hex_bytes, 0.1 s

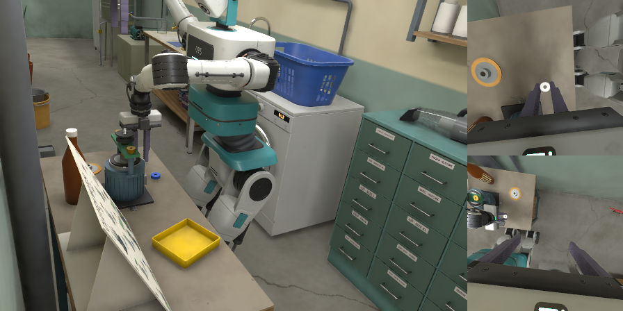R -390 227 1462, 0 100 0, -48 0 88, 128. L -253 615 1203, 1 100 0, 87 -1 50, 25. Base. Camera 1432, 5 43 90, 99 -11 0

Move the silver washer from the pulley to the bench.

8008008008008008000007FF808889800800800FD0800800800
